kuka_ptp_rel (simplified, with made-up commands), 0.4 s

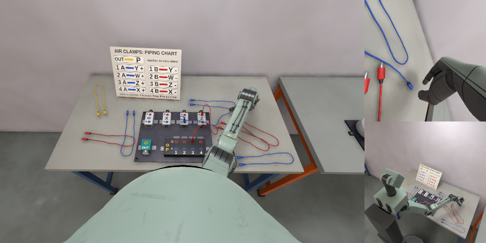R joints 29 34 65 -7 -50 -39, 731 -412 63, 2 -58 -82, 100 0 2, 10, tips 20 36 149, 21 76 150, 8 53 90, -13 48 80. Torso joints 702. Base. Head 0 56. Camera 101 0 810, 56 0 -83, 0 -100 0

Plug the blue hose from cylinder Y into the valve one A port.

PTP_REL {A1 -5.14, A2 -3.99, A3 -4.85, A4 -26.69, A5 12.97, A6 15.50}
GRIP(10.2)
